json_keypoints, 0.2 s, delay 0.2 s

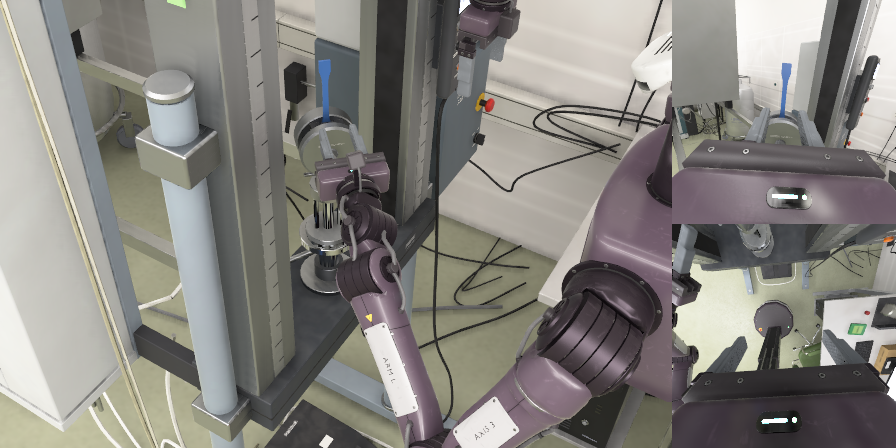R 409 -171 537, 0 0 -100, 0 -100 0, 110. L 580 -14 438, 70 -70 11, -71 -71 1, 40. Camera -16 927 1287, 39 -61 -69, -84 -54 0
{"right": {"points": [408.9, -170.6, 657.0, 408.7, -105.5, 537.1, 408.7, -235.5, 537.0]}, "left": {"points": [495.9, 70.5, 425.2, 558.8, -35.1, 438.6, 601.3, 7.1, 438.2]}}

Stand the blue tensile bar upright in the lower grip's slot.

{"right": {"points": [409.8, -171.5, 656.6, 409.7, -106.4, 536.6, 409.7, -236.4, 536.5]}, "left": {"points": [491.2, 75.0, 423.8, 554.0, -30.5, 438.6, 596.4, 11.7, 438.6]}}
